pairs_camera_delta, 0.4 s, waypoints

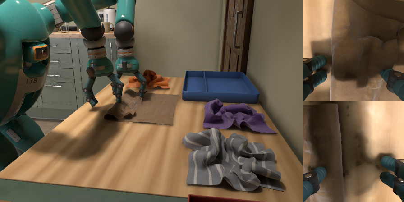R -156 -3 879, 13 94 31, -98 7 18, 72, tips 0 -46 146, 12 44 147, -12 44 147. L -83 -26 987, 6 95 32, 98 -1 -17, 71, tips 0 44 146, 12 -43 147, -12 -44 147. Base. Camera 318, -1 -95 -32

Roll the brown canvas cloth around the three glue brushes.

R: position x=+43 y=+6 z=-8 rotation rx=+0.4 ry=-1.1 rz=+3.0 grip=+1 thumb thumb_x=+0 thumb_y=+0 thumb_z=+0 index index_x=+0 index_y=+0 index_z=+0 middle middle_x=+0 middle_y=+0 middle_z=+0 | L: position x=+1 y=+0 z=+0 rotation rx=+0.5 ry=-0.5 rz=+1.4 grip=+1 thumb thumb_x=+0 thumb_y=+0 thumb_z=+0 index index_x=+0 index_y=+0 index_z=+0 middle middle_x=+0 middle_y=+0 middle_z=+0 | base forward=+0 left=+0 turn_left=+0.0
